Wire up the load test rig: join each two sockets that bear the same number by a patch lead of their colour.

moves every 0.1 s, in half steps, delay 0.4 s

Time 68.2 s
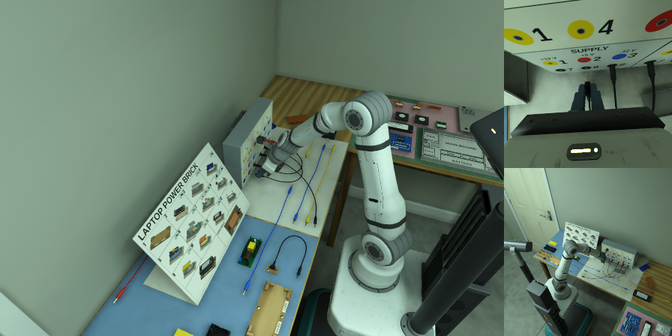C543 R505739489453586519538500593009e574622426

R491500503
R489500504
R491498503
R493498505
hold
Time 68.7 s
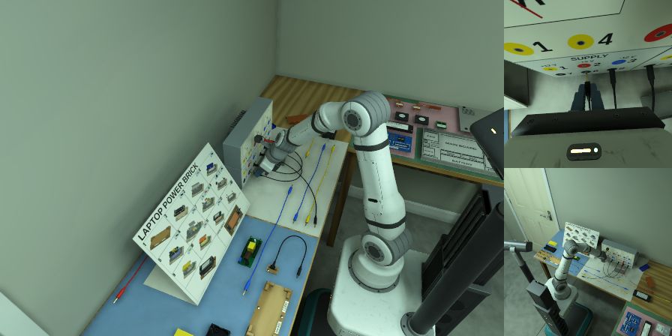C543 R503738490454587519539500592009e572623426

R497498503
hold
hold
R489498506
R482498509501502502500
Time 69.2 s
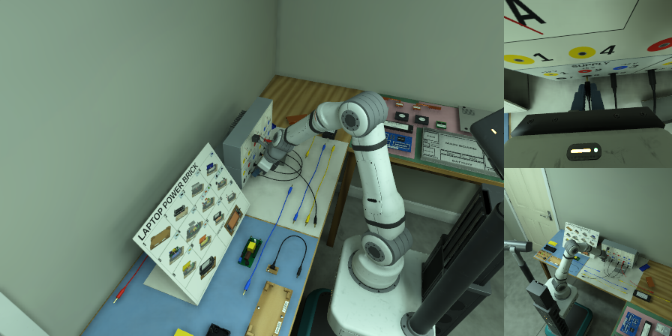C543 R501738491454587519538500592009e571623427

R476498511
R476498511
hold
R486498507
R491498505
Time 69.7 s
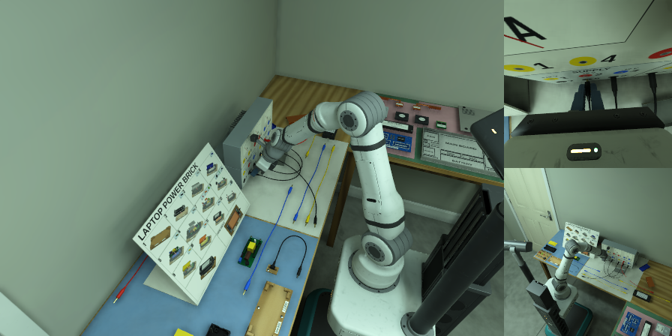C543 R499738491455587518539501592009e570624428

R497498503
R499498503
hold
hold
R499498503501500502510
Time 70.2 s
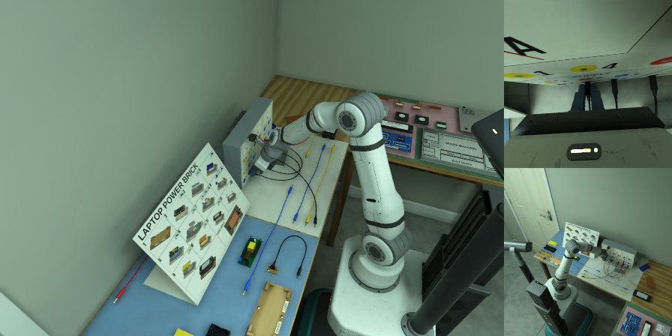C543 R499738492455587518539501592009e570624428

hold
hold
hold
hold
hold
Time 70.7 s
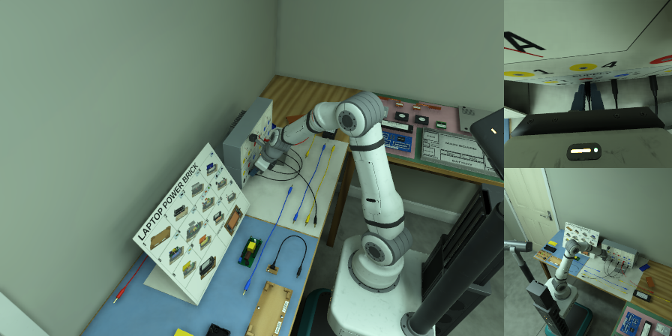C543 R499738492454587518539501592009e570624428

R506492498
R511478496
R524458489
R535434485
R549428472500488500503
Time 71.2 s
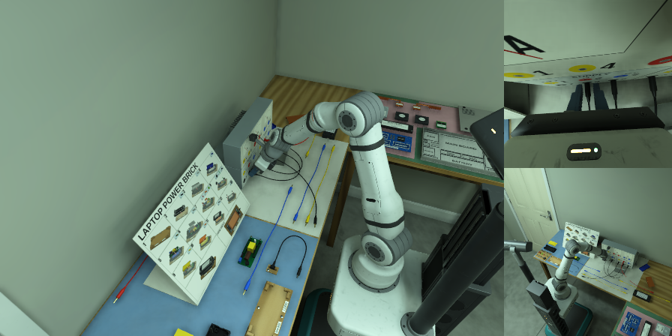C543 R499738492454587519539501592019e570624428

R562440454499468498500
R568464440499452498500
R567490431500440500500
R564504430500434500500
R564508430500430500500
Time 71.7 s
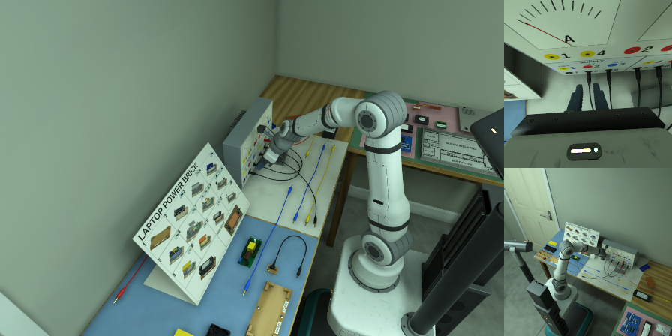C543 R508724487453587516533501594019e579619419

R564508430500430500500
R566510430499432498500
R566510430499432498500
R567508431497430499500
R569508431497430499500
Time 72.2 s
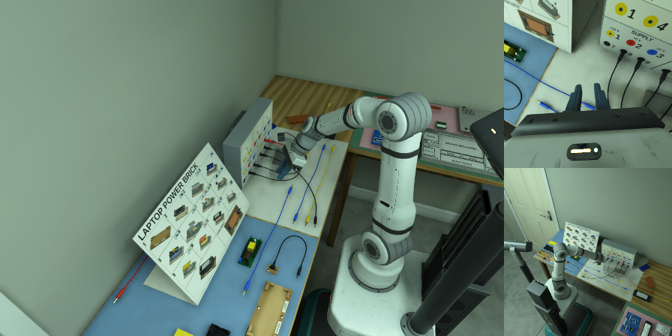C543 R526722469451587489477500597022e589615411

R569508433500430500500
R567510433500432500500
R562514437497436499500
R550526450497448499500
R535544466500464500500
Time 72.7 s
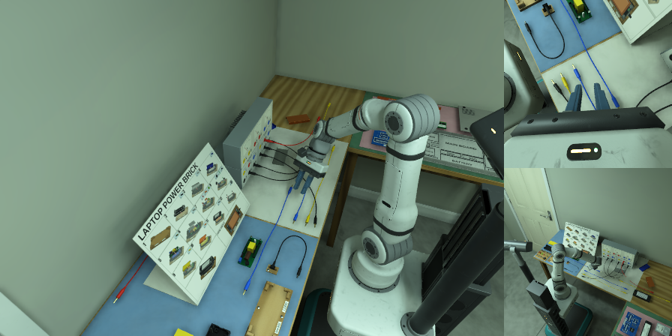C543 R543724451467587462425500566022e592614408

R519550482500480500500
R508546493
R502532499
R502514499
R500502500
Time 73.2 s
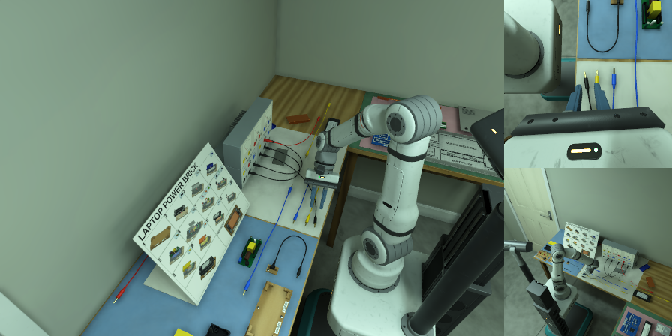C543 R557733438487587451403500525022e592614409

hold
hold
hold
hold
R497510491500494500495
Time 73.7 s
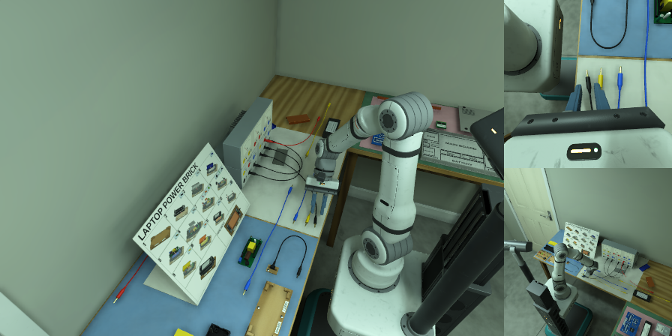C543 R557737438488587451403500524022e590615412

R494522483500490500500
R495530485500492500500
R499532490500496500500
R501522496
R499512498500500500482
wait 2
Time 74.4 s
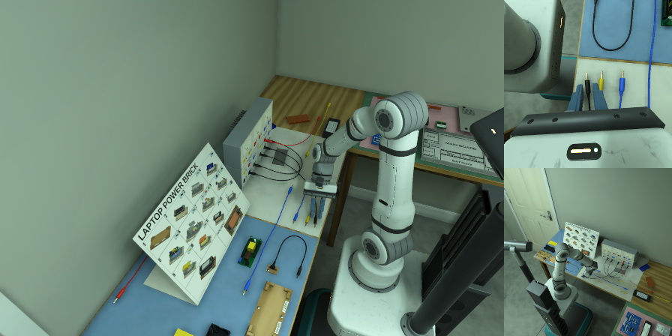C543 R556741435490587451402500520017e588616414

hold
R502500499
R502484499
R500464500
R493436505500508500500
R486416509500520500500
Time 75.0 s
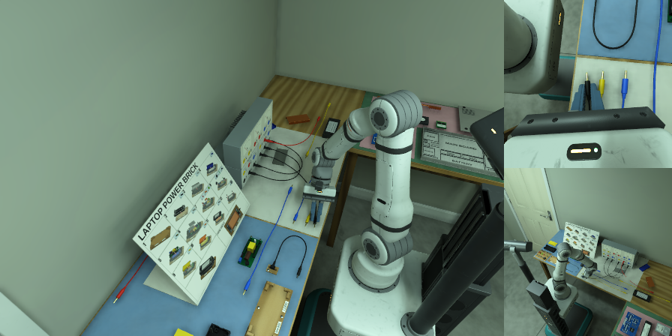C543 R556744435490587451402500519009e587617417

R473408520500540500500
R458410532500560500500
R447422542500570500500
R443436544500572500500
R439456549501572502500
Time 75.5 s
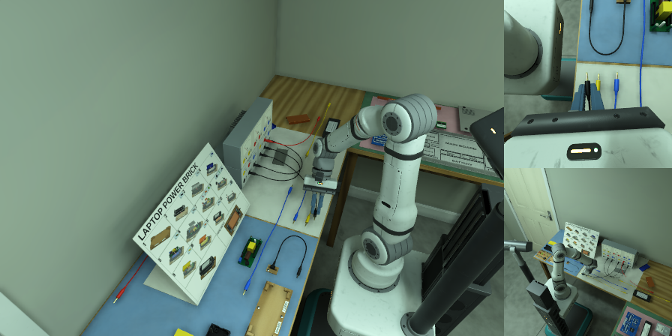C543 R555732436487587452403500526009e592614407

R436472553501572502500
R435484555501570502500
R434490558501572502500
R434496560500572500500
R434506560500572500500
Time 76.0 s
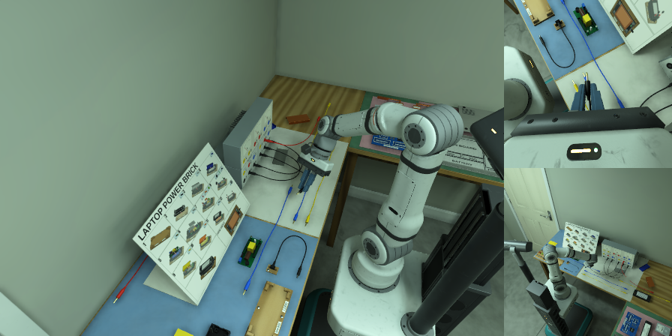C543 R541713446462587468436500576009e599612394

R431528563501572502500
R431550563503568501500
R438562552502552499500
R448566538502534499500
R458568526501518502500
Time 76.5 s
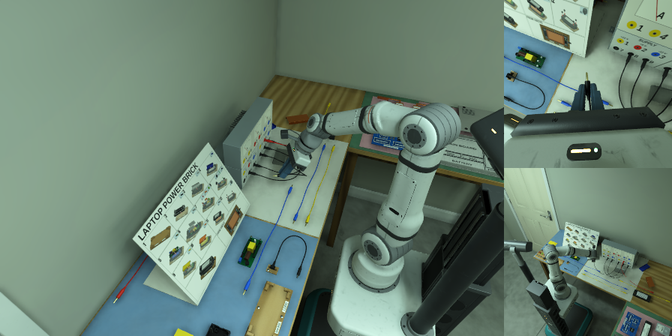C543 R524711462451587497496501600009e597613396

R463568520
R467564516
R471556513
R476538509
R481518507
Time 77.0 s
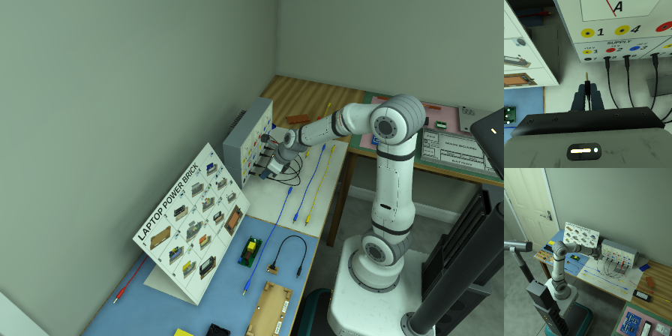C543 R507728474453587518537500593009e581617413

R491504503
hold
R500500500
hold
hold
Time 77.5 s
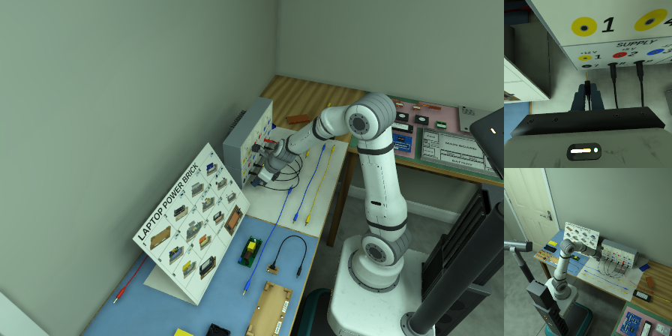C543 R501738477453587518537500593009e573620420

R498498501500502500500
R495498504499504498500
R493498505499504498500
R491500505
R491498503
R491498503
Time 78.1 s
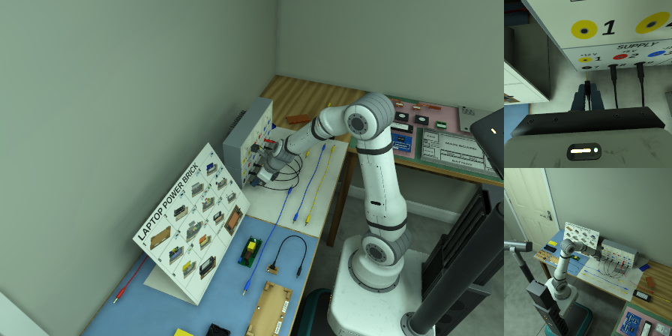C543 R500738477453587519537500593009e573620420

R492500503
R491500505
R493500505
hold
hold
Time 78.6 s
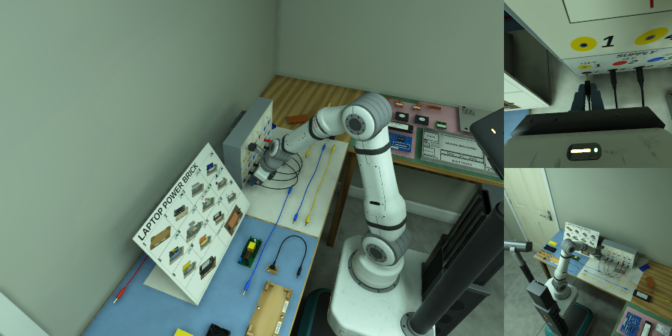C543 R498738478455587519539500592009e571621420

R489500506
R482500509
R476500511
R476500511
hold
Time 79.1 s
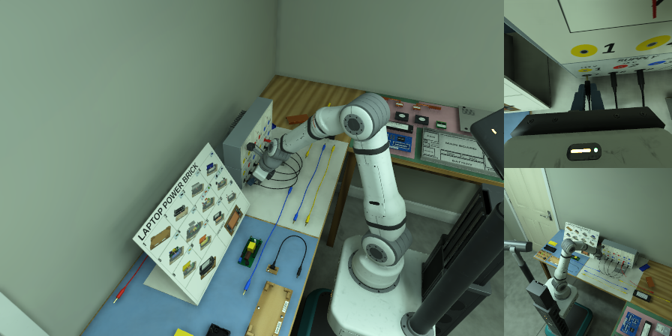C543 R496738479455587519539500592009e570622421

hold
R491500505
R496500501
R498500501
hold
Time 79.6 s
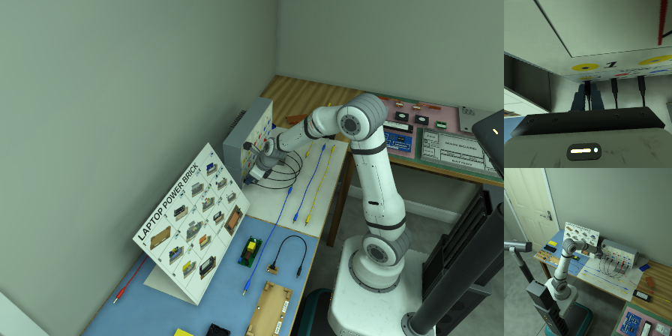C543 R494738480456588518539500592009e569623422

hold
R498498501501500502510
hold
hold
hold
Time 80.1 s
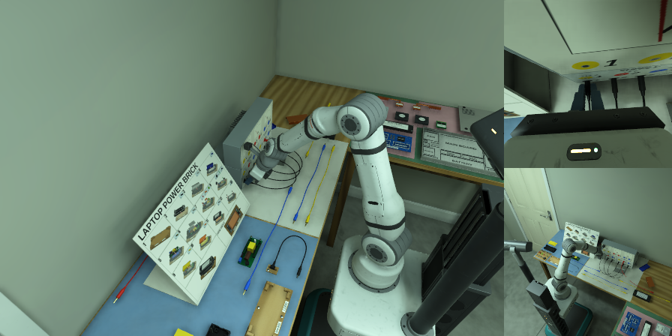C543 R494738480455587519539500592009e569622422

R500500500
hold
R506492498
R513478495
R524454489
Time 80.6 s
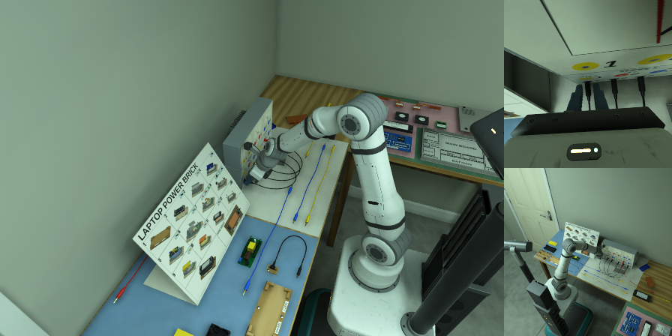C543 R494738480454587519539500592019e569622422

R539430484
R551426471500486500503
R561444457500464500500
R560472449499444498500
R556494444499434498500
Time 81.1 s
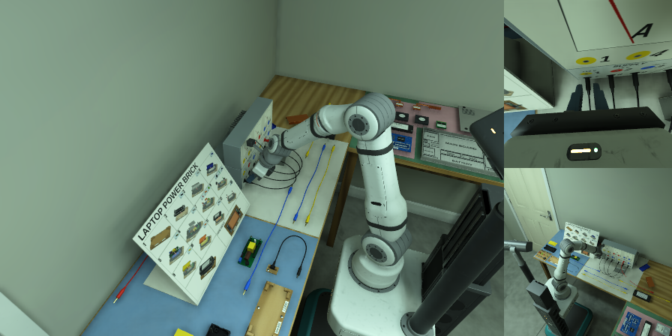C543 R498732478454587519539500592019e573620419

R552506443500430500500
R552508443500430500500
R554510442497430499500
R554510444497430499500
R554510444500430500500
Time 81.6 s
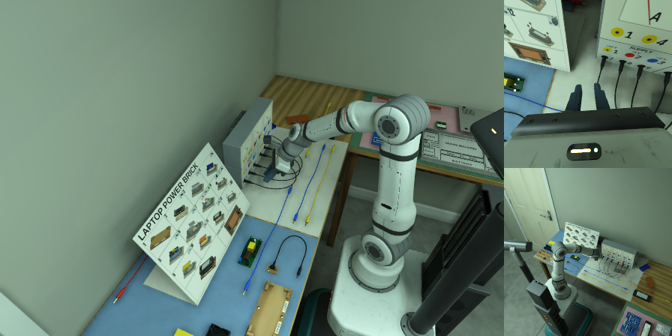C543 R514722465450587496491500600022e588614408

R556510444500428500500
R555510446499430498500
R555512451499434498500
R545524458499446498500
R532542470500462500500
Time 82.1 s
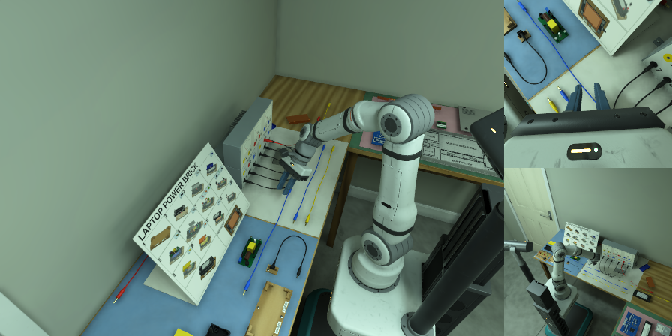C543 R529724449463587467433500574022e590614408

R517552483500478500500
R508548493500490500500
R502534499
hold
R500504500
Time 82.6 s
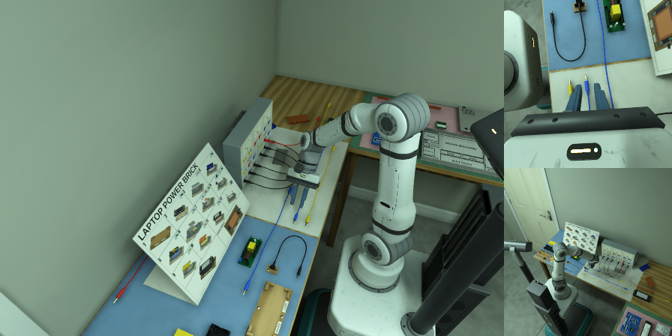C543 R539733440480587454408500539022e587615412

hold
hold
hold
R499510496
R495522493498500501500
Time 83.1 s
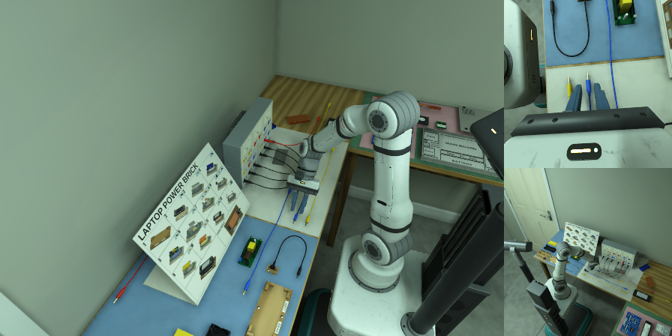C543 R540737440481587454408500538022e585616415

R495528493
R499528496
R499520498
R500512500500500500477
hold
R502502499
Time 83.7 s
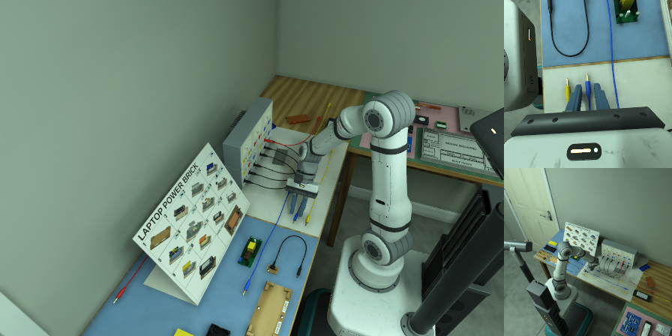C543 R539741439481586453408500538022e583617418

hold
hold
hold
R502500499
R502486499
